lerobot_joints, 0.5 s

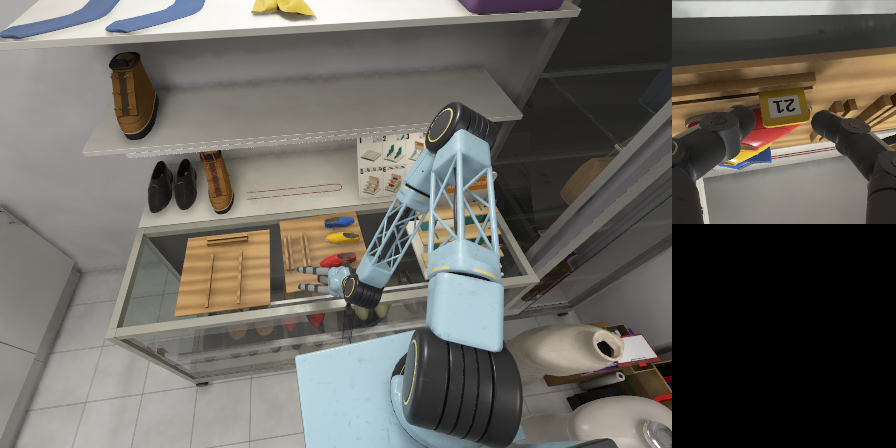R joints 26 78 26 139 -1 -69 -114, 527 87 954, 64 16 -76, -1 98 20, 45, tips 0 -35 176, 30 122 159, 0 33 178, -30 124 157. Torso joints 818. Base. Head -12 53. Camera 12 188 1960, 59 -12 -80, -20 -98 0
{"j1.pos": 25.7, "j2.pos": 78.2, "j3.pos": 25.9, "j4.pos": 139.3, "j5.pos": -0.7, "j6.pos": -69.0, "j7.pos": -113.7, "grip.pos": 30, "thumb_x.pos": 0.0, "thumb_y.pos": -35.5, "thumb_z.pos": 175.5, "index_x.pos": 30.3, "index_y.pos": 122.0, "index_z.pos": 159.4, "middle_x.pos": 0.0, "middle_y.pos": 33.1, "middle_z.pos": 178.0, "ring_x.pos": -30.3, "ring_y.pos": 124.3, "ring_z.pos": 157.2, "t1.pos": 817.7, "forward.pos": 0.0, "left.pos": 0.0, "turn_left.pos": 0.0, "pan.pos": -11.8, "tilt.pos": 53.3}

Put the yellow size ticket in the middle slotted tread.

{"j1.pos": 25.6, "j2.pos": 78.3, "j3.pos": 25.9, "j4.pos": 138.8, "j5.pos": -0.6, "j6.pos": -68.6, "j7.pos": -113.6, "grip.pos": 30, "thumb_x.pos": 0.0, "thumb_y.pos": -35.0, "thumb_z.pos": 175.5, "index_x.pos": 30.3, "index_y.pos": 125.7, "index_z.pos": 155.8, "middle_x.pos": 0.0, "middle_y.pos": 33.4, "middle_z.pos": 178.1, "ring_x.pos": -30.3, "ring_y.pos": 123.8, "ring_z.pos": 157.8, "t1.pos": 817.6, "forward.pos": 0.0, "left.pos": 0.0, "turn_left.pos": 0.0, "pan.pos": -11.8, "tilt.pos": 53.3}
